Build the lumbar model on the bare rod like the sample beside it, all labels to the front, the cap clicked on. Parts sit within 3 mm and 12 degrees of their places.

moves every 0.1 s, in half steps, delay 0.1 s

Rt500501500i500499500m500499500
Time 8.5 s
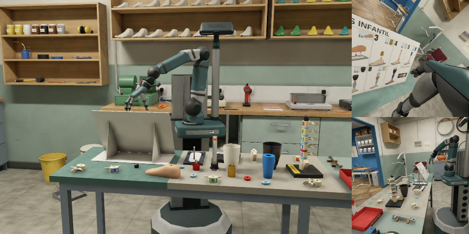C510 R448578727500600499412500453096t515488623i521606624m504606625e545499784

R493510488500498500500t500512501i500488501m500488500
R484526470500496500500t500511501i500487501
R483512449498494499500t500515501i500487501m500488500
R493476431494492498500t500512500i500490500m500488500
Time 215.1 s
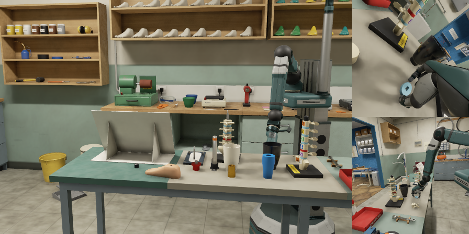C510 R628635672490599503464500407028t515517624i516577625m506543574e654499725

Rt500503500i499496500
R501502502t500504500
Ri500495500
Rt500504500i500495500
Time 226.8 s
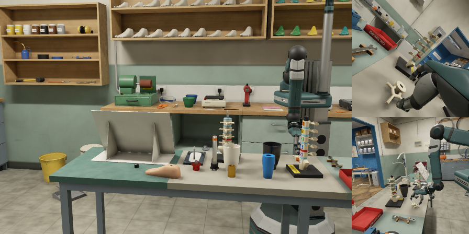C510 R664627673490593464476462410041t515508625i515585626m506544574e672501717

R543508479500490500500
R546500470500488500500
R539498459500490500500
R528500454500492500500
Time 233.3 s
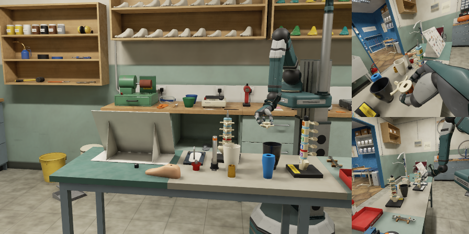C510 R619588688508560420400505494021t516520624i515569626m507544566e655471748

R413432533500520500500
R411432535500520500500
R411432535500518500500
R412434533500518500500
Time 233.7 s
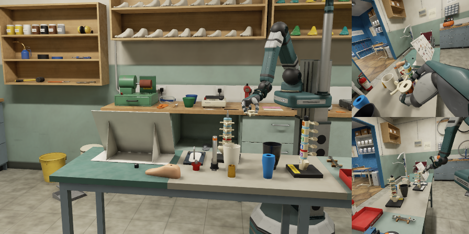C510 R602575694498560420400506507021t516520624i515569626m507544566e657464758

R405438525500516500500
R401448513502514501500
R401468488502510501500
R405490469499506502500
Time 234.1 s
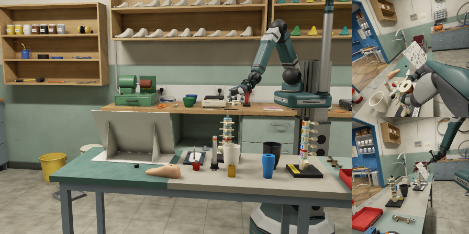C510 R581562697489560421402506518021t516520624i515569626m507544566e658460767

R426504462
R449510467
R476508481
R493504496500500500500
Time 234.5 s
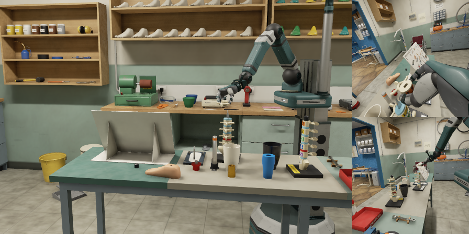C510 R567563689488560421402505519021t516520624i515569626m507544566e650466762

R499500502
hold
hold
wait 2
R507500481498498501500
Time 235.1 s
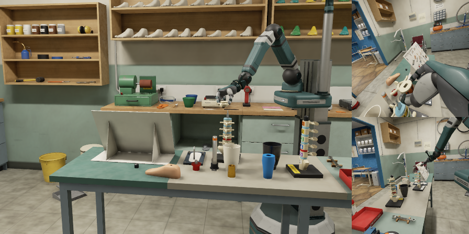C510 R567563689488560421402505519021t516520624i515569626m507544566e649467762

R515502461495494503500
R517508455493494502500
R515512463493496502500
R508516479
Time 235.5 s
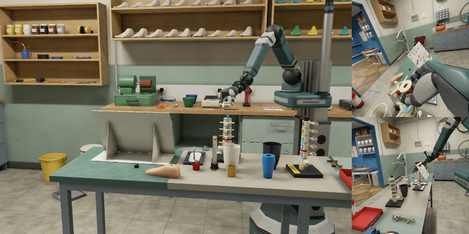C510 R570564682489558419401505516021t516520624i515569626m507544566e649469759

R504520493499498502500
R503522497502498501500
R501518498507496498500
R497510497524490496500
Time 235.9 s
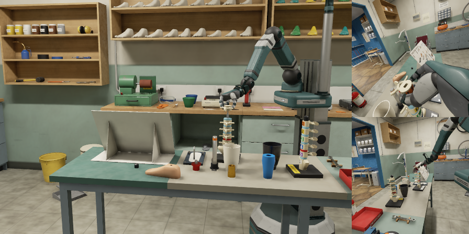C510 R571569679491557419401504514021t516520624i515569626m507544566e647472756

R497500495538482496500
R497492495546476499500
R495492495548470499500
R496492493546466501500
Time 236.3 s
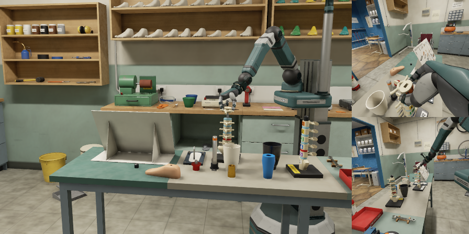C510 R571570679500575434400504503021t516520624i515569626m507544566e648471757

R498494493543464504500
R498496493538464507500
R499498496527470506500
R500500500502498501500
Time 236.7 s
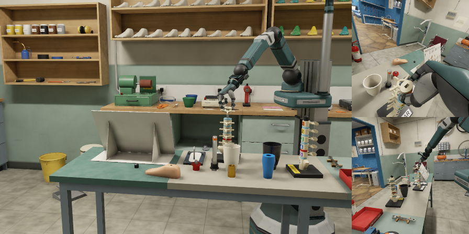C510 R570569678512592464403504478021t516521624i515569626m507544566e647472755

R500502506474526495500
R502504509466534494500
R502510507468528495500
R501522504480516496500
